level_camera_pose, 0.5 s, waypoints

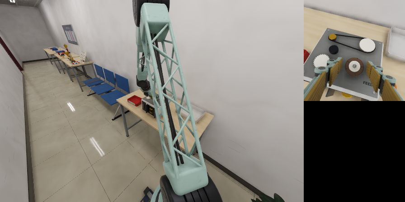R 35 598 928, 34 81 48, 82 0 -58, 72. Camera 806, 0 56 83, 100 0 0
R509650482534581548582500442072

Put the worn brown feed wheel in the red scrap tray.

R509651482534581548582500442045
